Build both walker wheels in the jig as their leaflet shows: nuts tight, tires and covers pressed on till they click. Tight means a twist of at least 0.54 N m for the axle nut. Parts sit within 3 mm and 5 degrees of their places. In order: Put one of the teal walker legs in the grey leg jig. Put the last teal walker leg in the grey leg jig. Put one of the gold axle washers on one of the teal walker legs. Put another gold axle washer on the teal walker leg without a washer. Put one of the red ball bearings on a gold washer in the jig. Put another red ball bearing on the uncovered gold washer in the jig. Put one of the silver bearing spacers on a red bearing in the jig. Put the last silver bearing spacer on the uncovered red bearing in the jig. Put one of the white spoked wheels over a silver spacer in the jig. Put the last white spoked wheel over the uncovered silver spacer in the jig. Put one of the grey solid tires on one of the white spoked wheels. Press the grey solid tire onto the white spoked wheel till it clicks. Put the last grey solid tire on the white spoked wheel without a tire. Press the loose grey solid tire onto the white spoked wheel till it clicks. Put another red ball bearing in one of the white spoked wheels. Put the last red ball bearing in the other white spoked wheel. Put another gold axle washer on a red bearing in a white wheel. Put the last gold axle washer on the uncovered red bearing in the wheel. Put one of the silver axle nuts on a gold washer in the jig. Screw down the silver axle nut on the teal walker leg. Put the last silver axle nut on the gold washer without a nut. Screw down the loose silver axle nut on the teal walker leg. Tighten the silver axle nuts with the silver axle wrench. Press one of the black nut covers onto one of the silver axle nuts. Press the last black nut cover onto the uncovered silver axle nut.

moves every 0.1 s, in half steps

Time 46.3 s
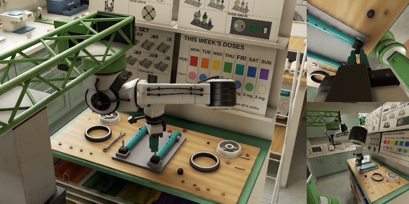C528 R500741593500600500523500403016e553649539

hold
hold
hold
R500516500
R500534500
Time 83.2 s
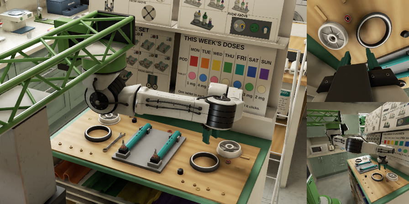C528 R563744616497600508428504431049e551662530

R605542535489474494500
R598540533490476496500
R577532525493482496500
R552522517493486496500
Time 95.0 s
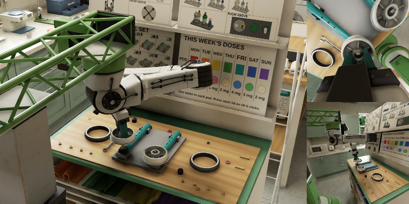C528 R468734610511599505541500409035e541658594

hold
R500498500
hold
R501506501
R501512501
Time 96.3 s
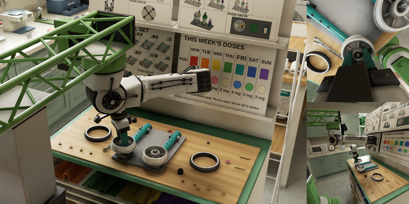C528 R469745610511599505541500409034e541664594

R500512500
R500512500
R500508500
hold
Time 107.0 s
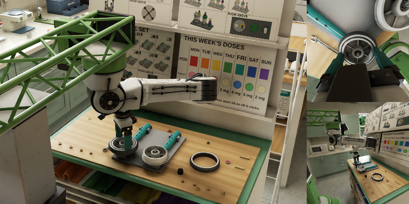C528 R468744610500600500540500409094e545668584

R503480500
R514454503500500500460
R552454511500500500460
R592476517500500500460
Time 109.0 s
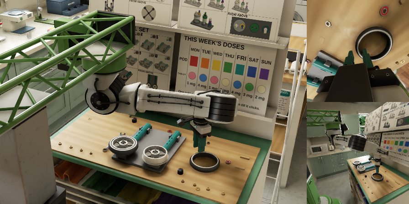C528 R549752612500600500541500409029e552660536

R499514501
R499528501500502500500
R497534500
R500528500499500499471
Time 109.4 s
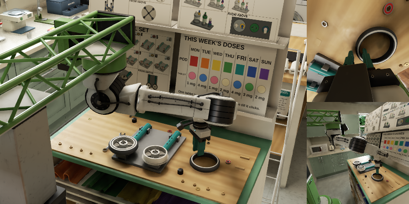C528 R548758612500600500540500409029e552663537

R500516500
R500504500500500500500
hold
hold
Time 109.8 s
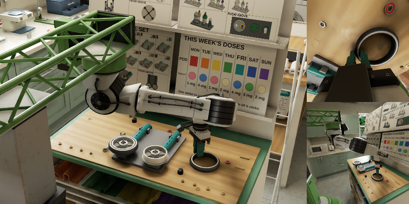C528 R549759612500600500541500409015e552664537

hold
hold
R499500499
hold
hold
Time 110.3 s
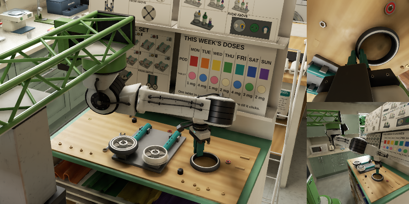C528 R548759612500600500541500409014e552664537

R500476500
R494450500
R476424498
R451416495
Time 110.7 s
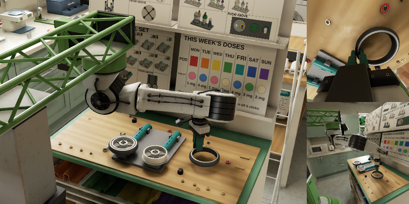C528 R546750612500600500541500409014e552658536

R422426491
R401446490e500466503
R388458488e501478513
R384460489e502482526
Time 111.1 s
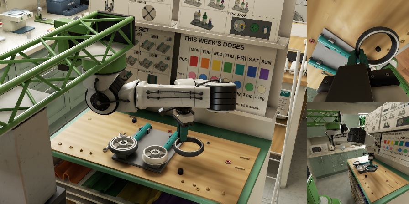C528 R527737609501600500541500409014e552650536

R386462488
R387468489
R396490490500500500500
R411514491
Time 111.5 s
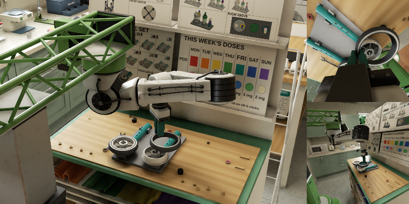C528 R503732607501600500541500409014e553647546

R444534493
R477540497
R496526499
hold
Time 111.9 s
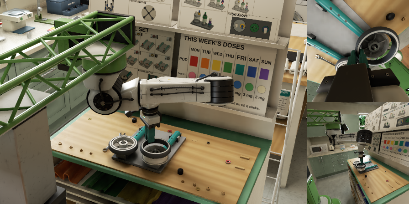C528 R496738606500600500540500408014e553653553

hold
R500502500
R497506500
R497508500
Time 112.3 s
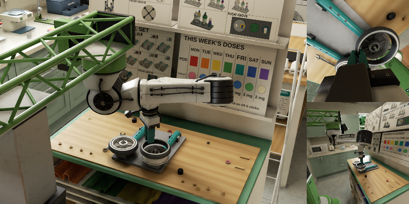C528 R496739606500600500540500409014e553654553

R499508501
R500508500
R499508499
R499508499
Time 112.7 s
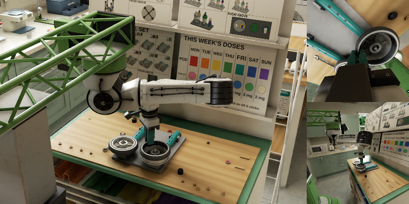C528 R496741606500600500541500409014e553655554

R500510500
R500510500
R499508501
R499506501
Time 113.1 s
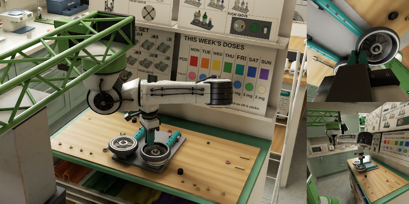C528 R496743606501600499541499409014e553656555

hold
hold
hold
R501500499500500500515
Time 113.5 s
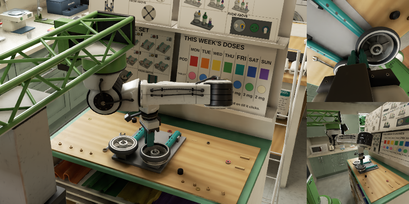C528 R496744606500600500541500409013e553657554

R501500499500500500511
hold
hold
hold
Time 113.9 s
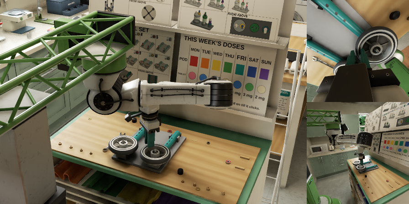C528 R496744606500600500540500409022e553657554

hold
R500496500500500500540
R499482499500500500540
R501468496500500500540
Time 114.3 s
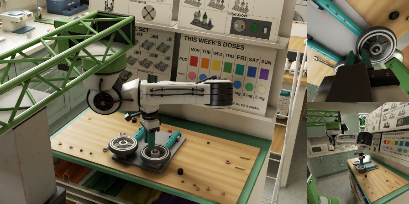C528 R496742606500600500541500409024e553656553

R506474486500500500540
R510486476500500500540
R513496471500500500540
R513498471500500500540e501500460
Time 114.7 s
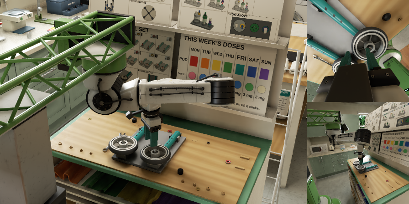C528 R498738602500600501540500409051e553652547

R513500471499500501540e498500458
R513500471499500501534
R515500469
R512500472
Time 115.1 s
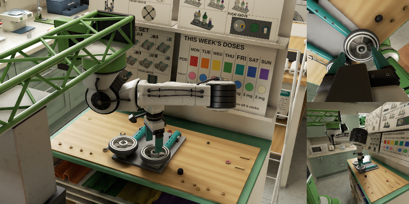C528 R501739596500600500541500409087e553651538

R507502482
R503506494
R501510499
R500512500
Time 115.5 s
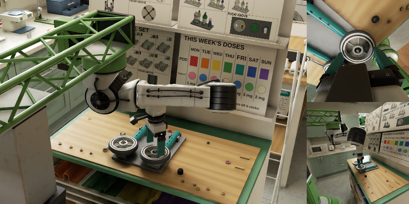C528 R502740593500600500541500409094e552651536

R500512500
R500512500
R500514500
R500514500
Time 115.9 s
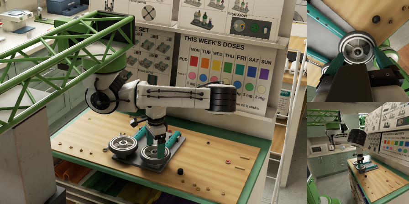C528 R502742593500600500541500409094e553653536

R500512500
R500510500
hold
R500510500
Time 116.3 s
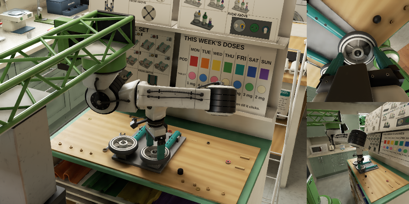C528 R502744593500600500541500409094e553653536

hold
hold
R503482500
R513458502500502500460
R548458504500510500460
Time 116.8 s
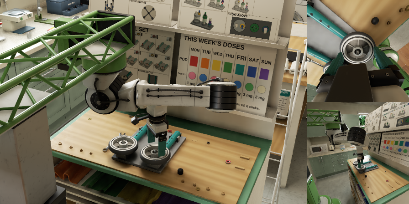C528 R504739594500600500539500408094e552650535

R585480507500518500460e488470445
R607504510500522500500e488494445
R613520511500522500460
R619526511500522500460
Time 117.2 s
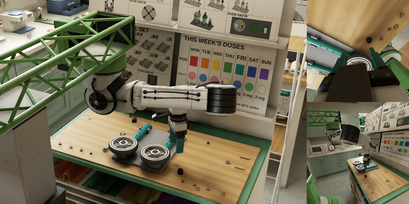C528 R523739596500600499526500404070e550647525

R619528511501522499464
R616528511501522499500
R616526511500522500500
R617526512500522500500
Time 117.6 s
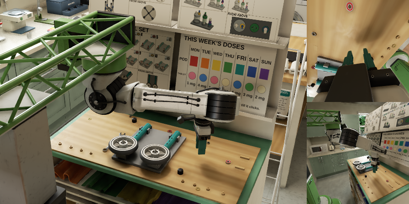C528 R552746598499600500508500400034e550651523

R617526512500522497500
R610526511500522497500
R602524510501520499500
R579518510501516499500
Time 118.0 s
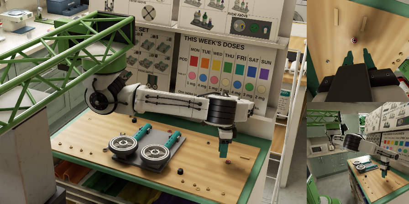C528 R574751600499600500493500400034e551658528

R554510507501510499500
R525504503
R507502502499502499500
hold
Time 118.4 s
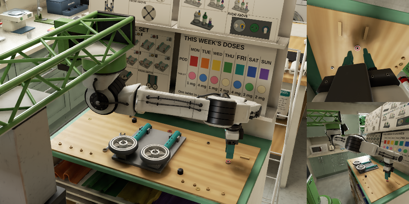C528 R579752601500600500490500401034e551660531

hold
R500520500
R500540503501500499500
R500546503
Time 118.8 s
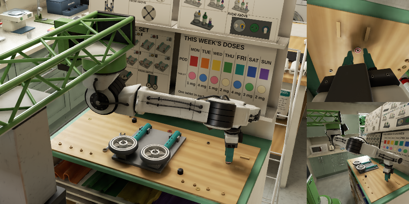C528 R579758601500600500489500401034e551663532

R501536501500500500466
R500522500
R499508501
hold
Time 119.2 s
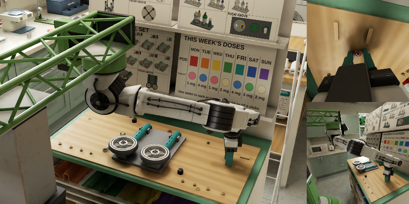C528 R579762601500600500489500401029e551666533

hold
hold
hold
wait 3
R489482497
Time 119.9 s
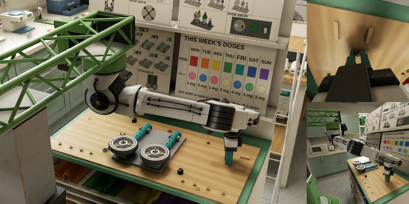C528 R579762601500600500489500401020e551666533

R470464495
R438456493
R408460491e495466466
R393460489
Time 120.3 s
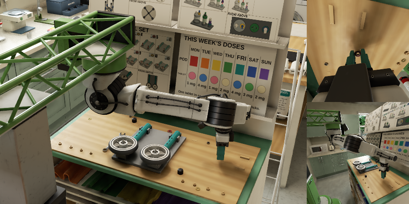C528 R570755600501600500489500401020e551659527

R388460488
R386460488
R387458487
R386460488
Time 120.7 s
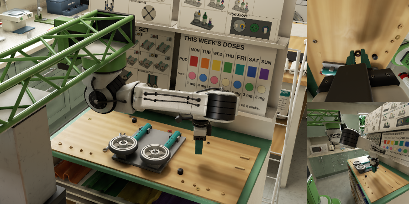C528 R544745598501600500489500401020e550651523

R386460488
R386458488
R386460488
R393462490500500500500e505490531
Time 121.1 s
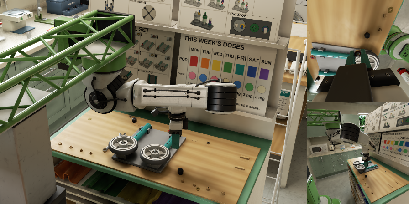C528 R520737595500600500489500401020e550645526

R401464490
R422472491
R448480495
R475492497
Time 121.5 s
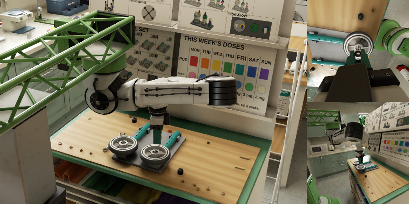C528 R503731593501600500489500401020e552644533

hold
R500500500
hold
hold
R499508501
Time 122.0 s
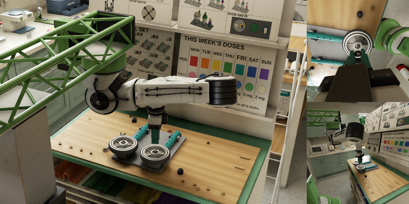C528 R502731593500600500489500401020e552644534

R499516501
R499518501
R500518500
R500518500
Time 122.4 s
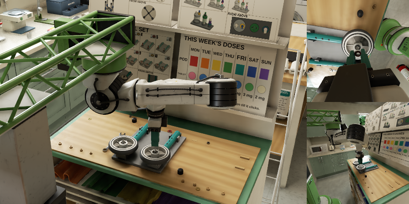C528 R502734593500600500489500401020e552647535

R500518500
R500518500
R500520500
R499516501
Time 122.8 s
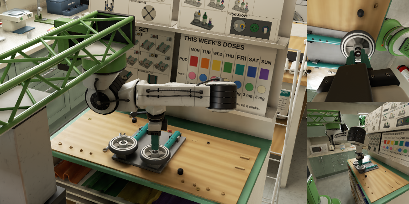C528 R502738593500600500489500401020e552650535

R500514500
R500518500
R500524500
R500518500
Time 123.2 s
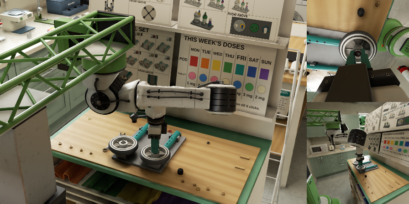C528 R502743593500600500489500401020e553653536

R500508500500500500514
R500502500500500500513
hold
hold
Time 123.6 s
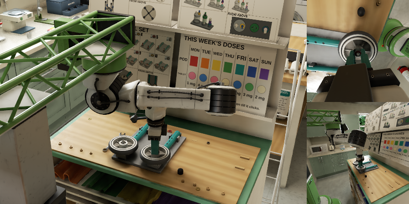C528 R502744593500600500490500401025e553654536

hold
hold
hold
hold
R500474503
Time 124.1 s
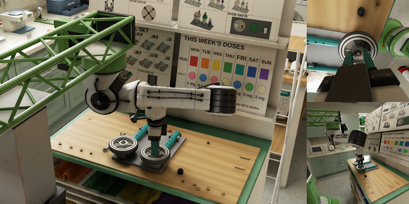C528 R502743594500600500489500401033e553654536

R503452511501496499500
R512456547504482496500
R522478587506466494500
R529504611506458492500e503506589
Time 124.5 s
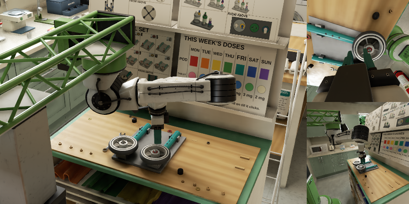C528 R505736606503600503506503400033e553647543

R532524617504456490500
R532534619506456489500
R532536622506456489500
R533536621506454489500
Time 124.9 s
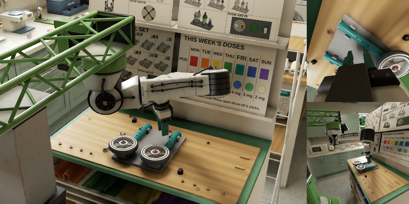C528 R512743632509599508538504408033e552651563

R532536619504454487500
R530534615503456486500
R529532608503460486500
R522526584503470489500
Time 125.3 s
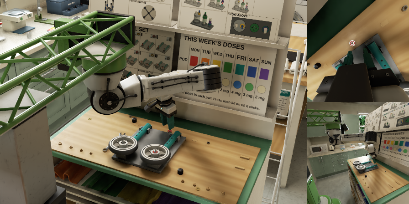C528 R518750655515598514564501423033e547655581

R515518555503480492500
R508508528501488496500
hold
hold
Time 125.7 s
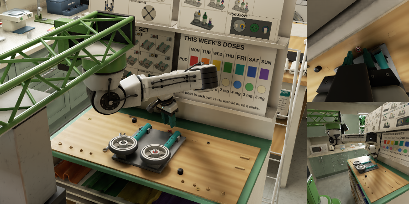C528 R520752661516598515570500428033e545657587

hold
R503520503
R507540507e496536504
R507546507e494540506
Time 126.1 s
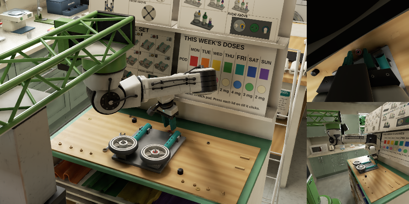C528 R520757662516598515570500428033e545661587

R506536506501500499467
R503520503
R501508499
R501500499
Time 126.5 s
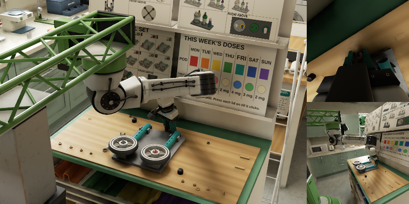C528 R521761662517597516570500428025e544664588

hold
hold
hold
hold
R496476496
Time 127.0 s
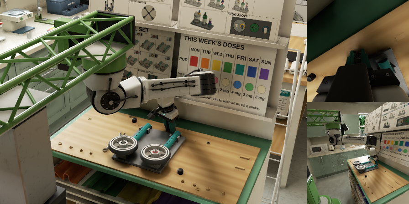C528 R521761662517597516570500428020e544664588

R490452490
R479426478500502500500
R465414467
R446426447499504501500
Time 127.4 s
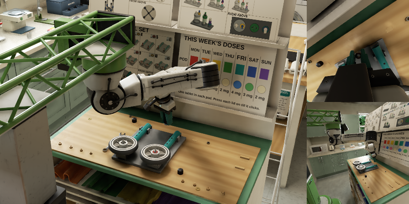C528 R517747658517597516569500428020e546654585

R429450429499508501500
R419468419500510500500
R417476416500510500500e500488497
R415482415500508500500
